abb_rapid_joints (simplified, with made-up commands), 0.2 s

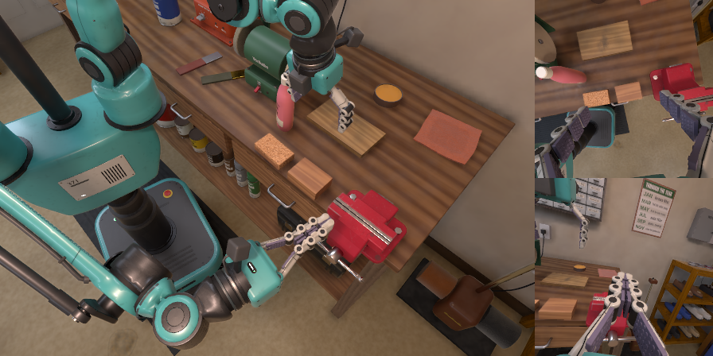R joints -24 62 126 90 69 90, 635 350 250, -6 100 0, 100 6 0, 0. L joints 31 13 110 -14 85 -108, 431 494 259, -6 25 -97, 97 22 0, 112. Torso joints 196. Camera 779 168 730, -47 27 -84, 52 85 -2
T_ROB_R: MoveAbsJ [-23.8,61.5,126.2,90.1,69.4,89.7], v10, fine, tool0;
T_ROB_R: g_MoveTo 0.0;
T_ROB_L: MoveAbsJ [31.2,12.5,110.4,-14.2,85.1,-107.6], v10, fine, tool0;
T_ROB_L: g_MoveTo 112.0;
Set_torso [195.7];

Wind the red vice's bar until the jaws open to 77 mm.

T_ROB_R: MoveAbsJ [-23.8,62.0,126.4,90.1,69.4,89.7], v150, fine, tool0;
T_ROB_L: MoveAbsJ [31.3,12.7,111.0,-14.2,85.1,-107.7], v150, fine, tool0;
Set_torso [171.8];
